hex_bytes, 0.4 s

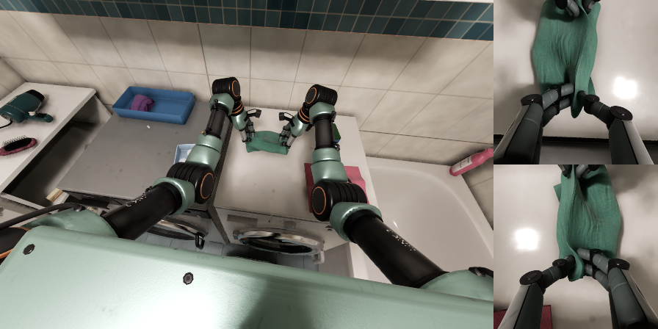R 151 579 479, -33 94 4, 14 0 99, 2, tips 0 -8 144, 12 10 146, -12 13 145. L 13 578 500, 33 94 -4, -14 0 -99, 3, tips 0 9 144, 12 -10 146, -12 -13 146. Base. Head 9 57. Camera 1482, 0 84 54, 100 0 0

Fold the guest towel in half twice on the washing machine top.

84A7FF7278A3818834FFF80080080080080080080080080082E7E47757787EF7D7FFF800800800800800800800800800800800800800800
